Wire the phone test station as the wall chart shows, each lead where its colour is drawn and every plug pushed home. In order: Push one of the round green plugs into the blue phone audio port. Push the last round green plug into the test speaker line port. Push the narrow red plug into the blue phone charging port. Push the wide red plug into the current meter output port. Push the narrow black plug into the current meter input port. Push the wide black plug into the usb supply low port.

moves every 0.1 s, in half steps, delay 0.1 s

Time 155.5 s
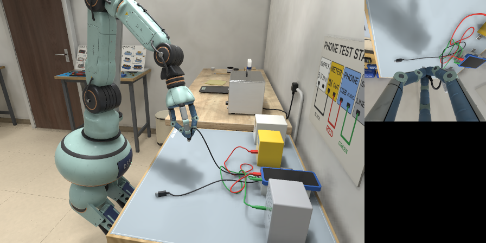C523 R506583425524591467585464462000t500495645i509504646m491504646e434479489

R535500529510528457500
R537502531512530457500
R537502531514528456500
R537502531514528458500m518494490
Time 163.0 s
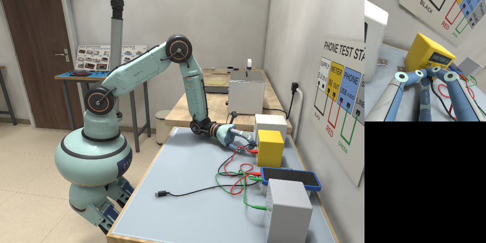C523 R569611458574506434433498425000t500497644i508505646m492505646e500524494

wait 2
R508500497t501511494i467486472m533487474
R504500498t500509495i473487480m526488481
R504500498t500503499i490496495m510496495
Rt500499500i501501500m499501500
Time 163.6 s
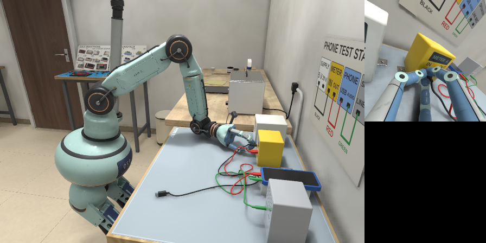C523 R569611458575506434434498425000t500497644i508505646m492505646e500524494

Rt500497500i502502500m497502500
Rt500495500i504503500m496503500
Rt500490501i505503500m495503500
Rt500490501i505503500m496503500
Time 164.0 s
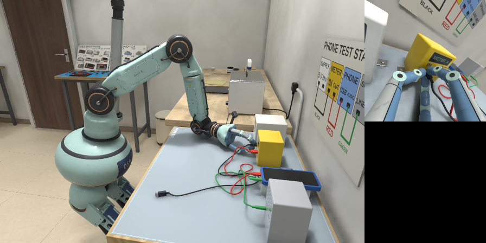C523 R569611457575506434434498425008t500492645i511507646m488507646e500524494

Rt500491502i502501501m499501501
Rt500492503
Rt500492503i499499500
Rt500492504
Rt500491504
Rt500491504
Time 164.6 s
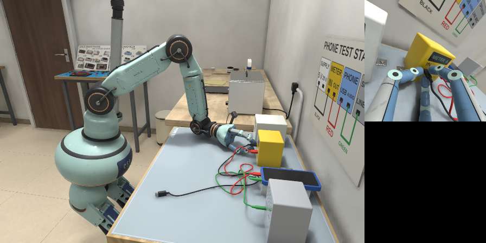C523 R569611457575506434434498425015t500487645i514508646m486508647e500524494

R502500504t500490504
R489498513
R476494524t500487504i502501500m498501499
R467486527499498508500t500492502
R462476520496492517500t500502499m498501500
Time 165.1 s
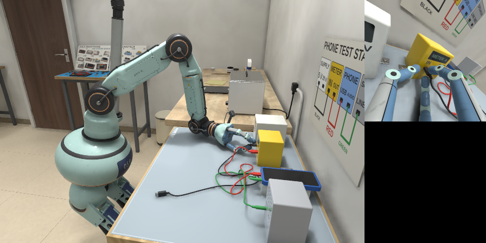C523 R566611460575506434434498425021t500477649i514508646m486508647e499523495

R464458498491488531500t500506498
R468440479486482542500t500506498
R467430469482478546500
R466430465478476546500
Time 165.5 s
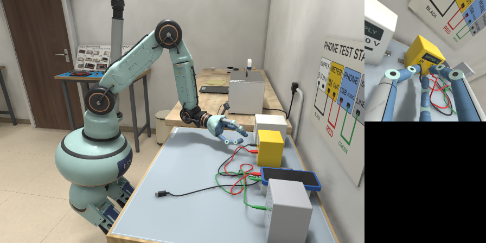C523 R558602461578518440443480420022t500480647i516509646m484509647e488507493

R469436467476476543500
R471442469474474541500
R471454469472474539500
R471464469470474539500
